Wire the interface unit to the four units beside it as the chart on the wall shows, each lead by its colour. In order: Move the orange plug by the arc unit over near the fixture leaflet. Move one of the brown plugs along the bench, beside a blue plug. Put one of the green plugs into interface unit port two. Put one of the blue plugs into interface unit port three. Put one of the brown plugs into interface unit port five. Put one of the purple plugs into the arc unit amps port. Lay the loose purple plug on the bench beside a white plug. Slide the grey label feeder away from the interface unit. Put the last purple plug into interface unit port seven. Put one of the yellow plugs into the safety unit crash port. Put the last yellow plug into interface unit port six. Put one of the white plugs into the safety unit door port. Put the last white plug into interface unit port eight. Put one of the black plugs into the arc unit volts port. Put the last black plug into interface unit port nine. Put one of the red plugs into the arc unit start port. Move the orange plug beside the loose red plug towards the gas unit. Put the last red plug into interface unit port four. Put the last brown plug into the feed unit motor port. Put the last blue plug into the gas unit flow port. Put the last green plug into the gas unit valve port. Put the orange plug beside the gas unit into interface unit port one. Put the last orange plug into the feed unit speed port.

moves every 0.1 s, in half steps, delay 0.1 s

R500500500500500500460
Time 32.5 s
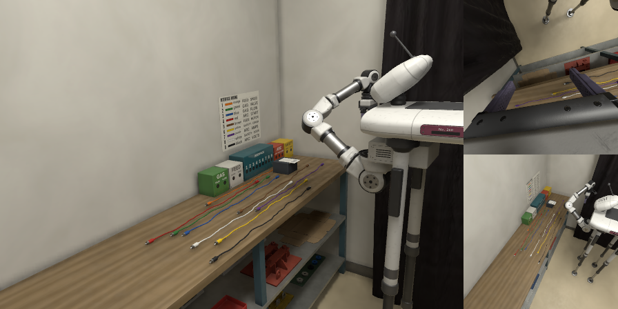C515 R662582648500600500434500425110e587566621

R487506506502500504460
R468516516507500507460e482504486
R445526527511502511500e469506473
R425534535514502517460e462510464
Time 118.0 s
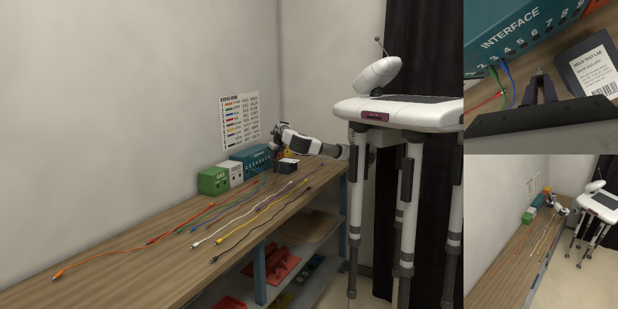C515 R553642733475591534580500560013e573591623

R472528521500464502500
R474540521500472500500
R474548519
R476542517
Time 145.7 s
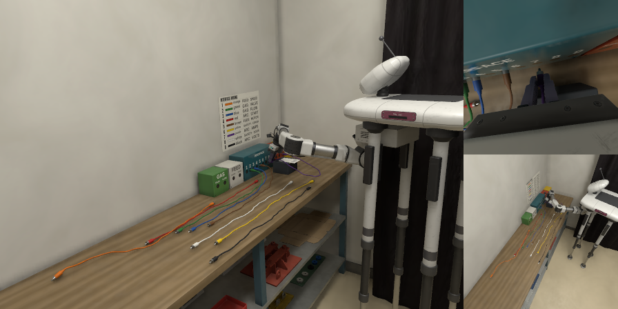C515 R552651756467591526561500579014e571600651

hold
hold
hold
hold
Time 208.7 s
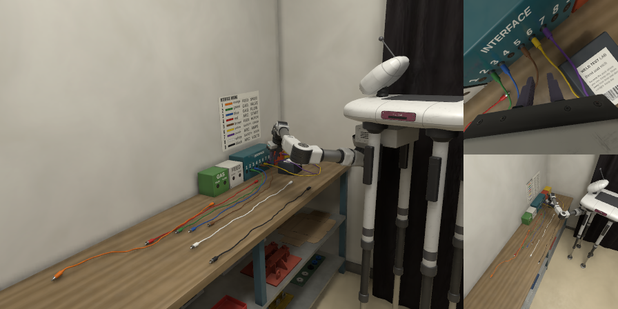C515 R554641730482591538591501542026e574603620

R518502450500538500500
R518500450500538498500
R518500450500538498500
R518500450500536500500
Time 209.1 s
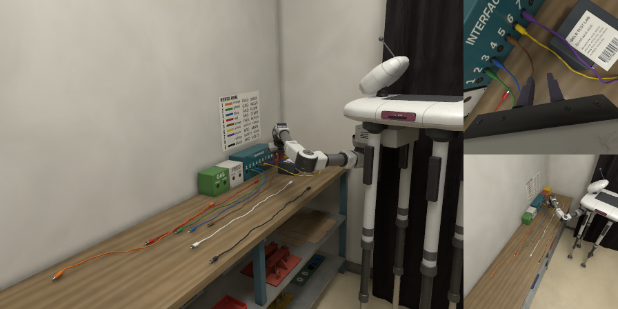C515 R559640717494590542599500512026e578610606

R520502449498536500500
R520502449498538500500
R518500450500538500500
R518502448500538498500
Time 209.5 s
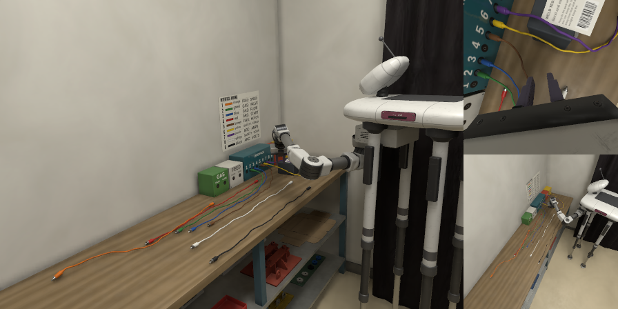C515 R562641708504591542599501488026e581614600

R520502447500538498500
R520504445500536500500
R522508443500536500500
R522516443500538500500
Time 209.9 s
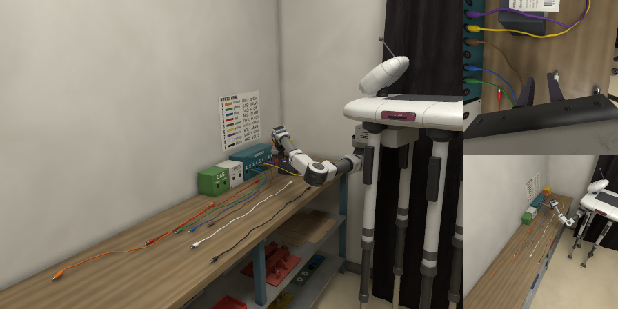C515 R566641696515590540592501462026e585620594

R520526449498536500500
R514536464498530498500
R508540481498522498500
R501534492
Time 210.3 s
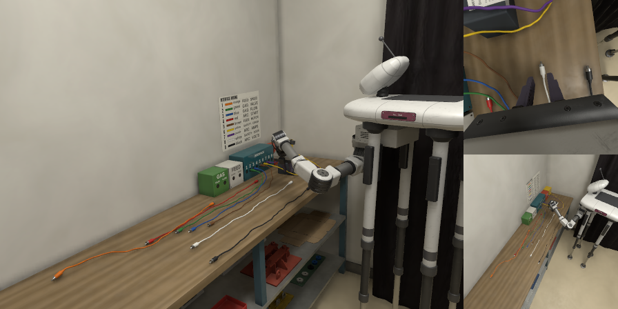C515 R570647687525591534580501440026e588626589

R500522498500502500500
R500510500
R500504500
R500502500
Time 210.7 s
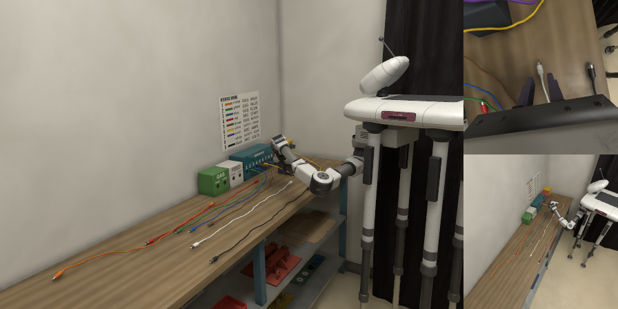C515 R570651687526591534579500438026e589630589

hold
hold
R500502502
R508518513
R517538526
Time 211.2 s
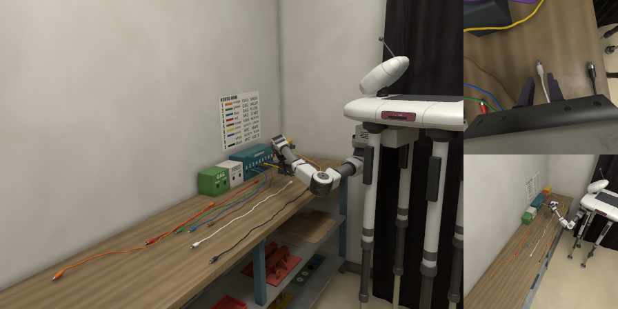C515 R570652687526591534579501439026e589630589

R517550528
R510552519
R505544509
R502530504
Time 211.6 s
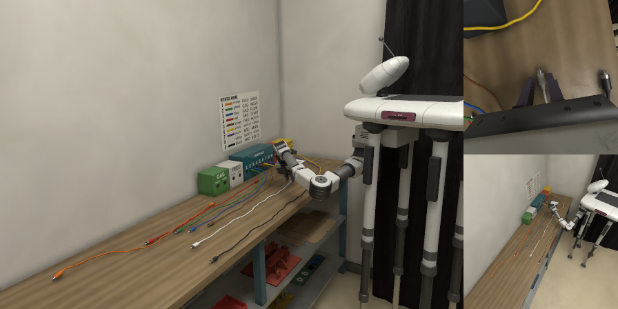C515 R573662692526591534579500438026e589635591

R500516500
R500508498
hold
R500502500
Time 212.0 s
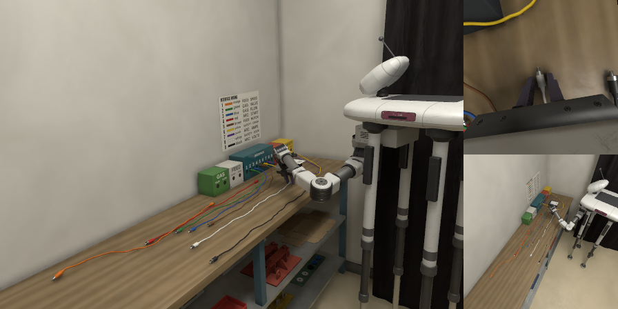C515 R574665692526590534579501438026e589637590

hold
hold
R500502500498500500474
hold
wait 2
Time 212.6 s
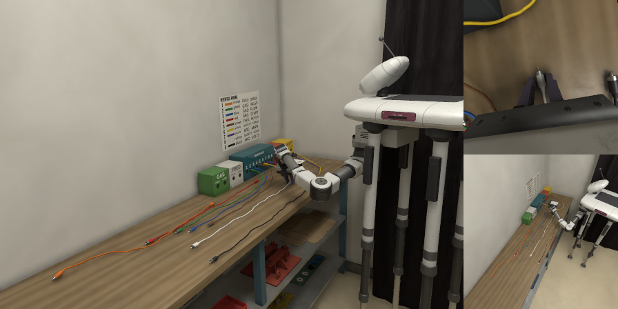C515 R573665692526591533579500439016e589637591

hold
hold
R500488500
R498464502
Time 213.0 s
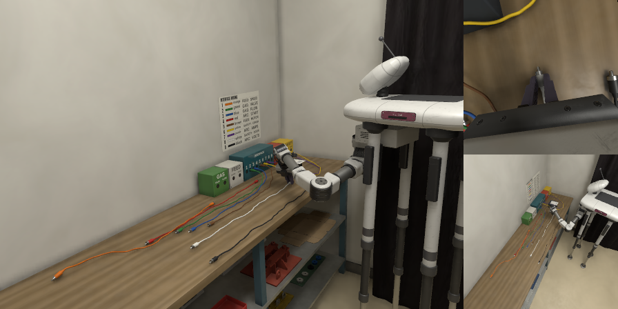C515 R574665692526591533579500438013e589636591

R497434508500494500500
R502410514500486500500
R519406526500480500500
R541418542502478500500
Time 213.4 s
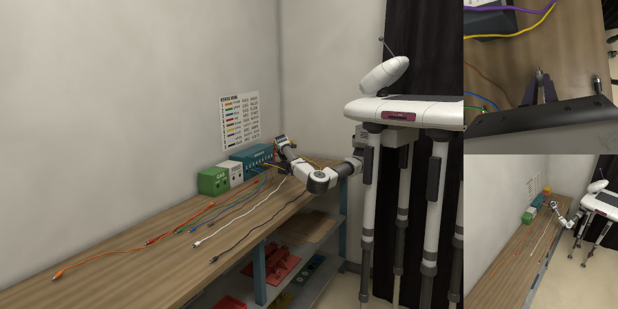C515 R574650694523591535583500444013e586629592

R563440555502476500500
R580464563500474500500
R588482566500472500500
R588490566502472500500
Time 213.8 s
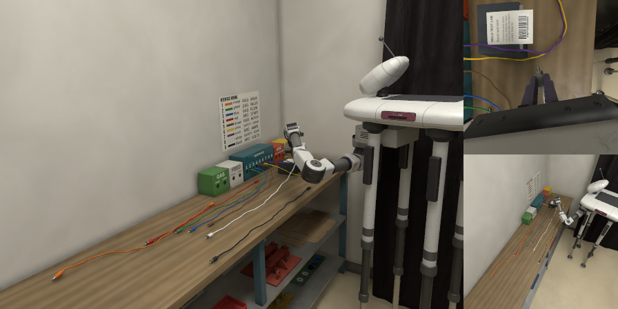C515 R588639706516591538592501460013e582618597

R586492569502472500500
R583494573502470500500
R576496582502470500500
R568498587500470500500
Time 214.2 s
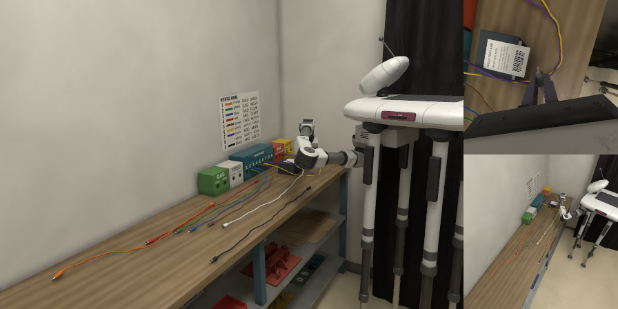C515 R606638721507591541598501481013e577605609

R563500591500468500500
R555502596502468500500
R550502601502468500500e498462637
R548504601502468500500e499496649
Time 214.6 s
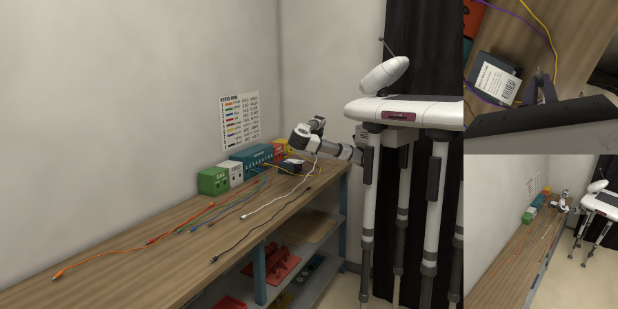C515 R619638740498591542600501504013e575589634

R548504601502468500500e508514654
R548504601500468500500e523502644
R548504599500468502500e534506641
R548504599502468502500e544514634
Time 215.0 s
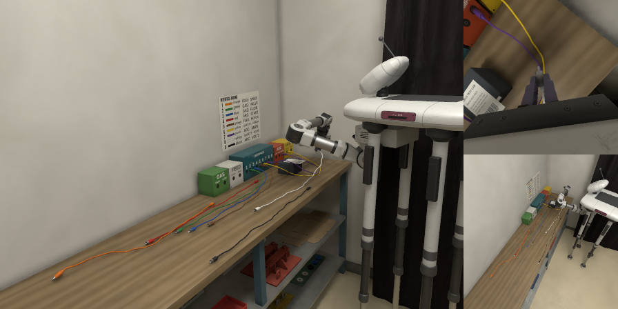C515 R629639762488591540596501527013e577588665

R542506602502468500500e552510623
R532506605500468500500e563500611
R514504605500470502500
R488506606500470502500
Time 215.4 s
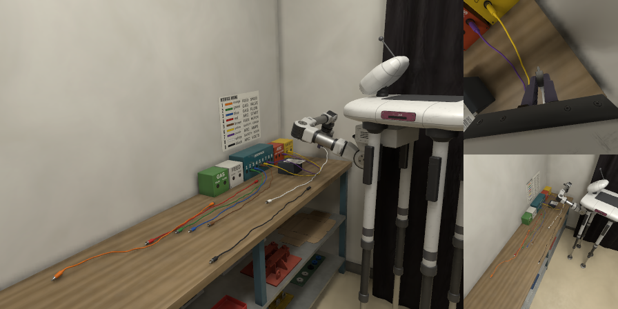C515 R638640783479591536588501548013e588590692

R459506601502472500500
R434506590502472500500
R419506582502472500500
R412510577500474500500
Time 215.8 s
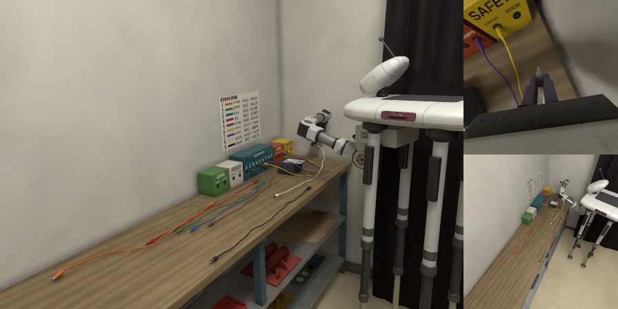C515 R629640804472591532576501565013e598591706

R414522572500476502500
R419542566500476502500
R434556552500482502500
R452560536
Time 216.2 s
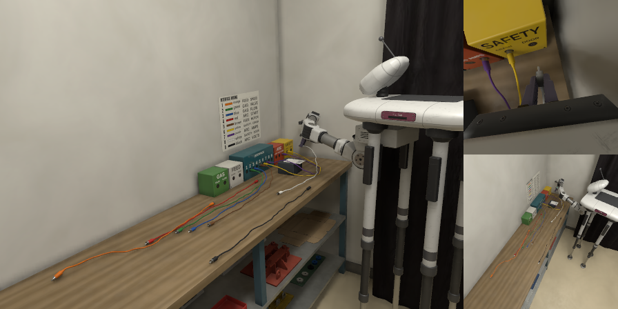C515 R613646819467591526563501578013e607597715

R466550520
R473530511
R483510508
R491502505
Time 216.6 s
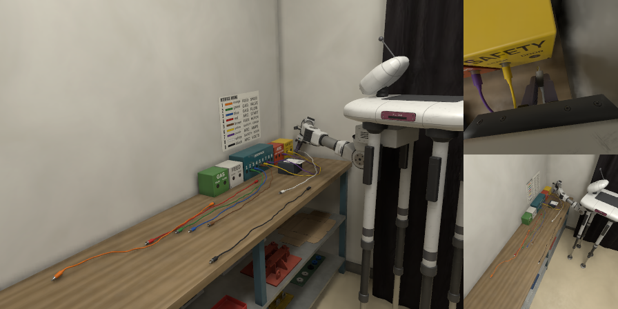C515 R606654823466590526562501579013e609603719

R496502502
hold
hold
hold
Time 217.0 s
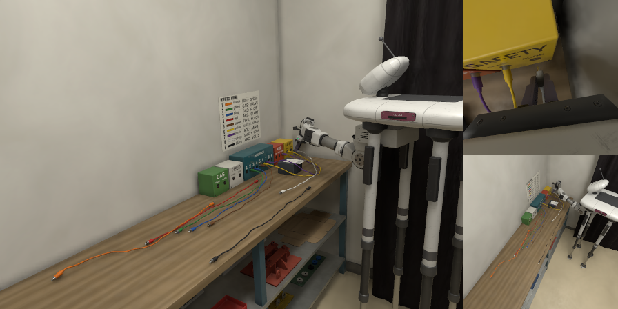C515 R606655824466590526562501579013e610604719

hold
hold
hold
hold
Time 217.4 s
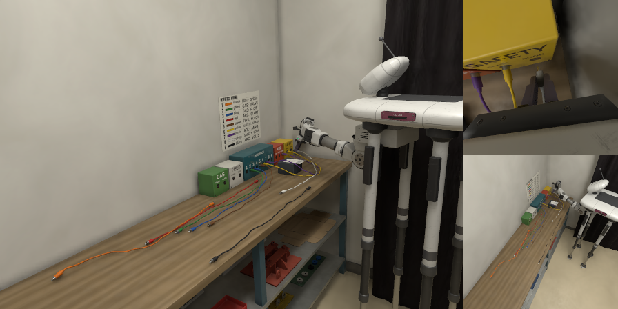C515 R606655823466590526562501579013e610604719

hold
hold
hold
hold
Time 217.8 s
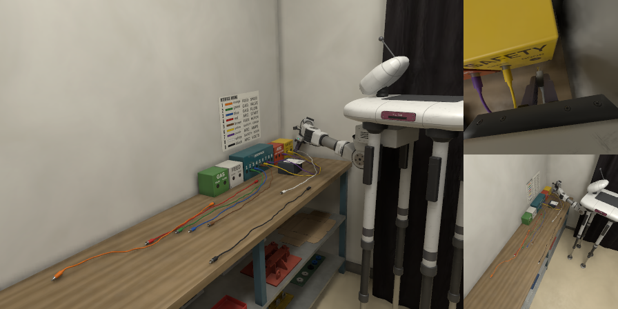C515 R606655823466590526562501579013e610604719

hold
hold
hold
hold
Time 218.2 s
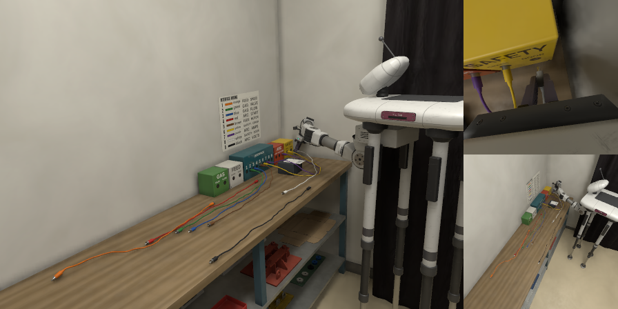C515 R606655823466590526562501579013e610604719

hold
hold
hold
hold
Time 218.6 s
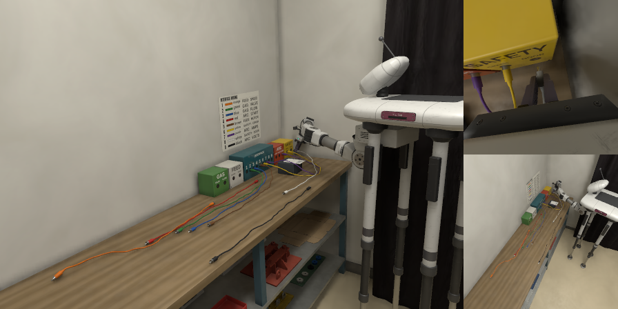C515 R606655823466590526562501579013e610604719

hold
hold
hold
hold
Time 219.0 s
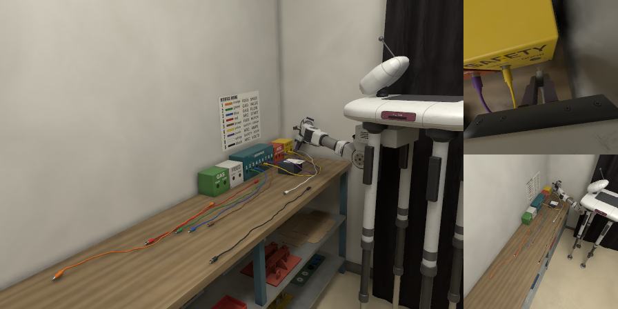C515 R606655823466590526562501579013e610604719

hold
hold
hold
hold
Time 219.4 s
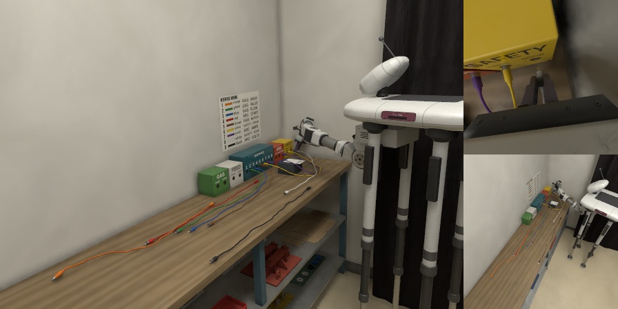C515 R606655823466590526562501579013e610604719

hold
R498498502
R494496505
R491496505502498500500
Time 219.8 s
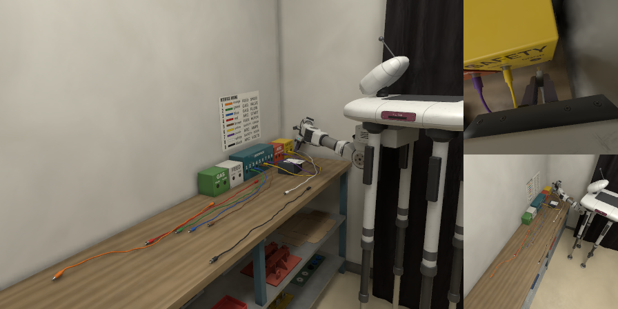C515 R605655824466590526562501579013e610604719

R491496505
R489498505
R491498507
R491500507
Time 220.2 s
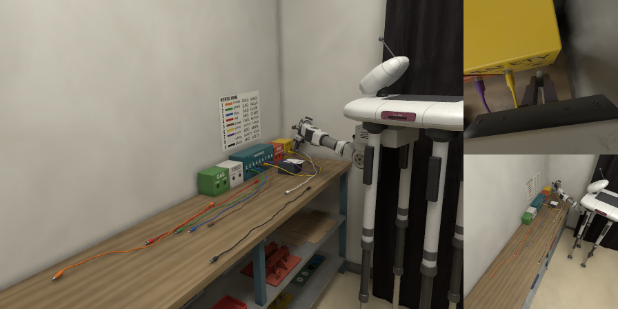C515 R603654825466590526561500579013e611604720

R491500507
R491500507
R489500507
R487500510
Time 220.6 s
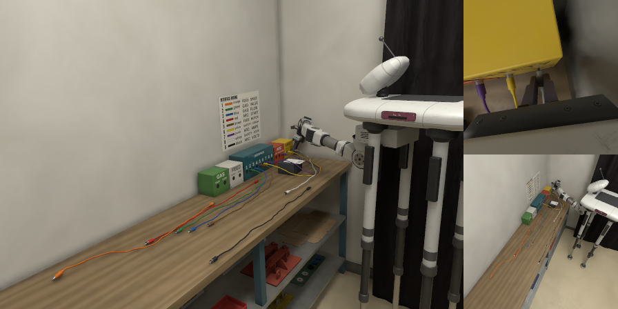C515 R602654826466591525561501579013e612605721

R485502512
R483502512
R483502512
R498502500502500500500
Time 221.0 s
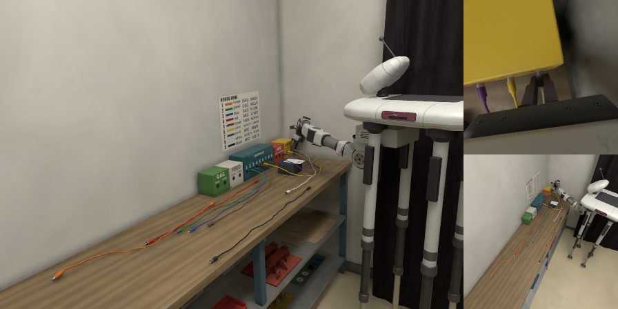C515 R601654827467591524561501579013e615605722

R500502500502500502500
hold
hold
hold
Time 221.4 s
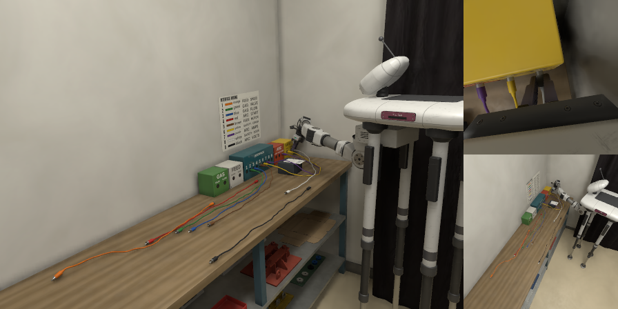C515 R601654827466591525561501579013e614605722

hold
R500500500502500500500
R502500498
hold
hold
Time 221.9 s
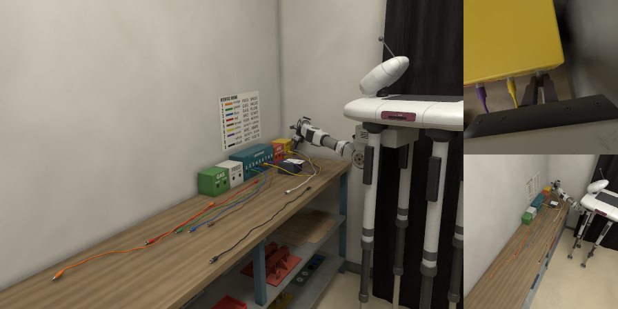C515 R601654827466590527561500579013e613605721

R500500500500500500500
hold
hold
hold
R500500500500500500514
R500500500500500500513
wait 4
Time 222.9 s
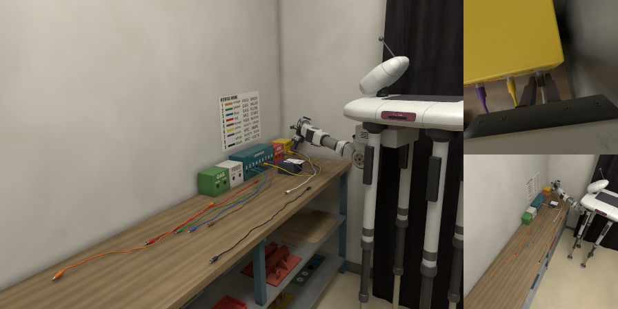C515 R601654827466590527561500579025e612605721

R502498500
R507480495498500500500
R511458487
R510444463500494500500
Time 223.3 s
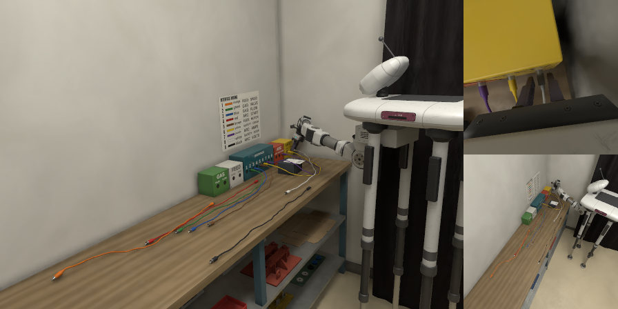C515 R602651826466590526561500579026e613604721

R502442433500486500500
R492456410500482500500
R484476397498480500500
R479494390498478500500
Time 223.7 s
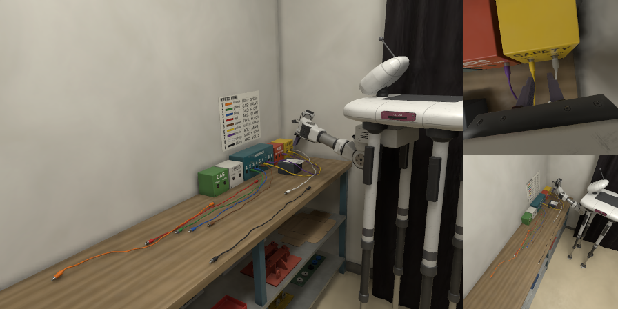C515 R601640808463590523552500586026e599594708

R477500388498476498500
R475500388498476498500
R475500388498474500500
R477500388498474500500
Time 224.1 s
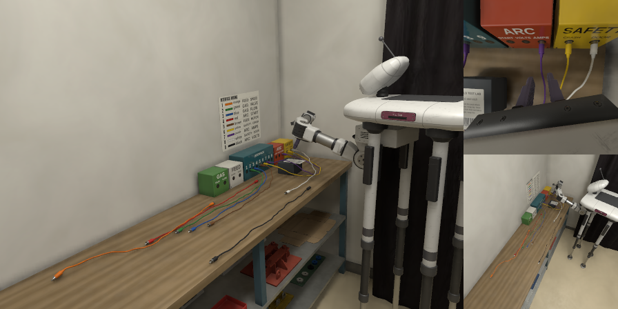C515 R597640788460590517539500592026e590590695

R477500386498474498500
R477500386500472498500
R477500388500472500500
R477502388498472500500
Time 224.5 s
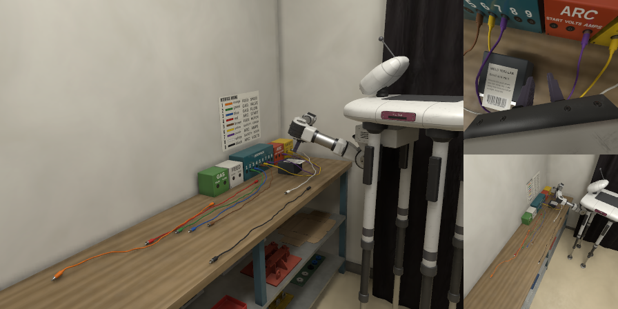C515 R592640764458590509520499598026e582585677

R475500388498472498500
R475500386498470498500
R477500388498470498500e488496411
R477500388498472500500
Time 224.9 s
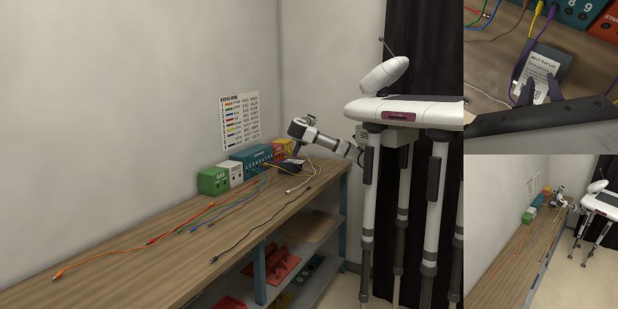C515 R587640740457590500499500600026e578582659

R475500388498472500500
R477500388500472500500
R477500388500472498500
R477500388498472498500
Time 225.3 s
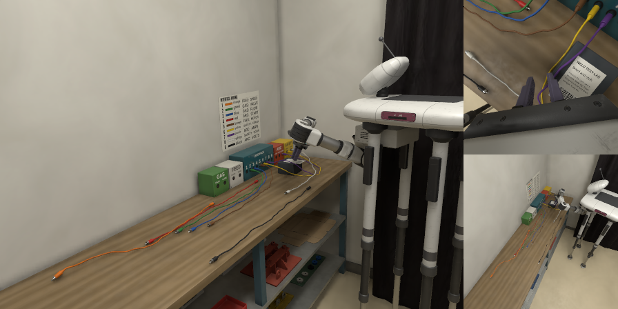C515 R582640717458590492480499598026e578581638

R475500388498472500500
R477500388498474500500
R477500388500474500500e532514396
R477500388500476500500
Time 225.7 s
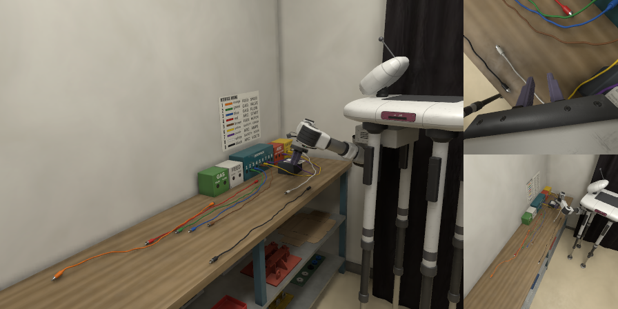C515 R577640693460590483461500592026e582581617

R477500390498476498500
R477506392498478498500
R478518396500478500500
R483534419500482500500
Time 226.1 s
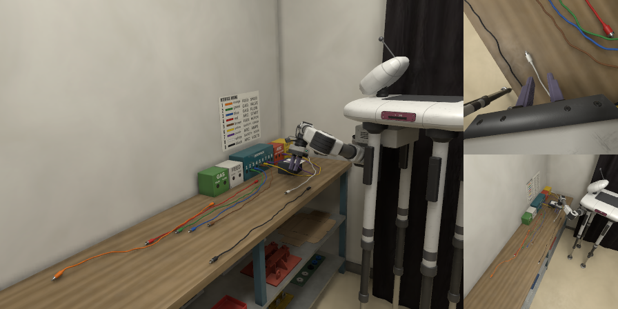C515 R572641670464591477446500584026e592585595

R490546451498488500500
R495540478498494500500
R497528492
R500514498
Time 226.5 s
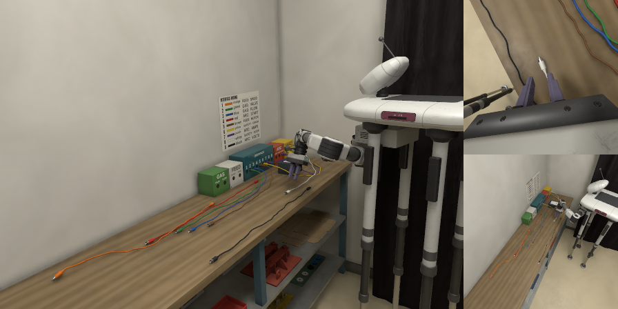C515 R570649660466590474440500580026e598590585

R500506502
R500502502
hold
hold
R489512493500492500500
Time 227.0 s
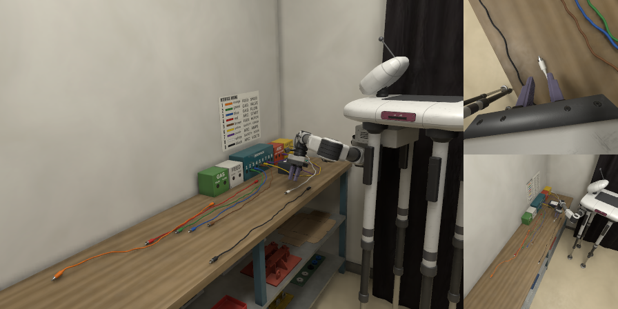C515 R570650660466590474440500580026e598591585

R476524487500484500500
R468536484502478500500
R468544482502476500500
R476548487500482500500
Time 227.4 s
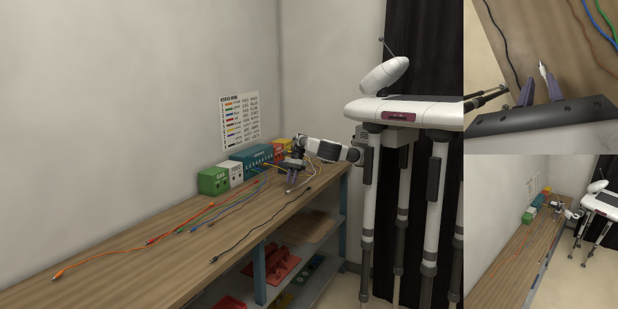C515 R566655658469591471432500573026e597592585

R485546492500490500500
R494534497
R498522498
R500514500
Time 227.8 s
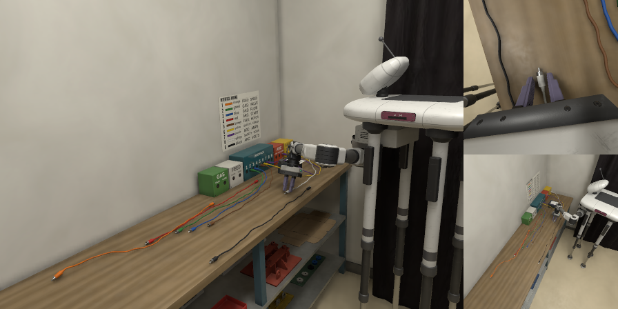C515 R562664656472591469426500567026e594597586

R500508502
hold
hold
R500502500500500500474
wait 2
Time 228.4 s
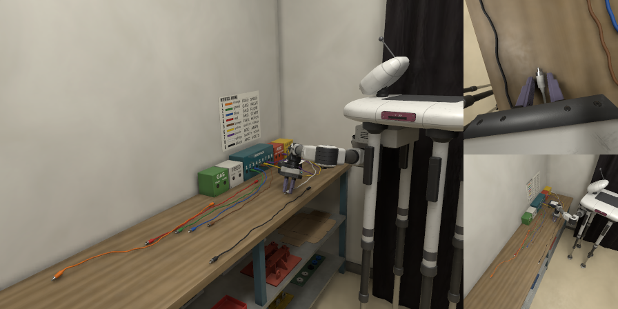C515 R562666656471591469426500567026e594597586

hold
hold
hold
R498488502
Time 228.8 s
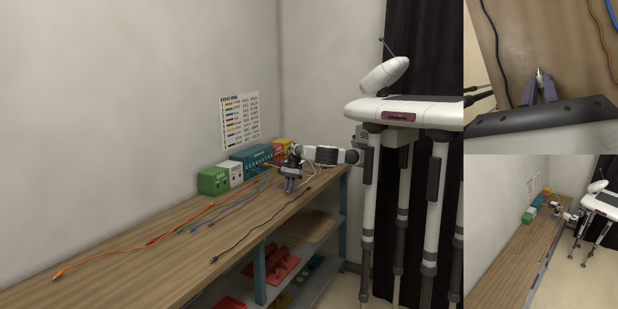C515 R562666656472591469426500567013e594597586

R496464504
R497434508500506500500e508478499
R498412514500518500500
R503402528500526500500
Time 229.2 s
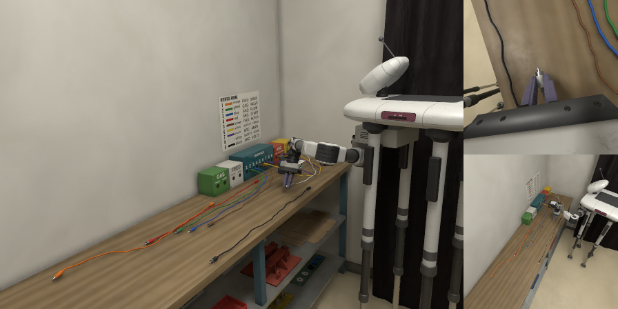C515 R562656657471591470428500569013e595595586

R513404547500528500500
R524416566500530500500
R533434581500532500500
R543446590500534500500e465478560
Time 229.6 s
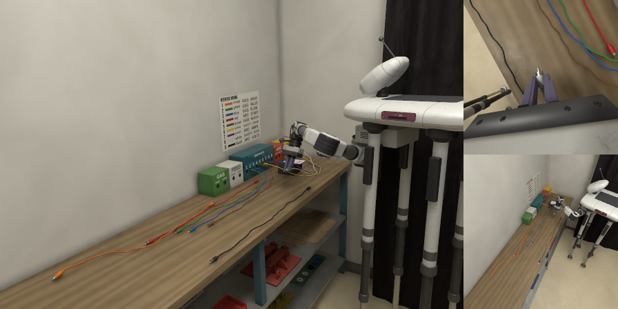C515 R565637668464591477445499583013e595586590

R545452593500536500500e458490569
R545456595500536500500e460486575
R545458595500536500500e469478578
R544460600500536500500
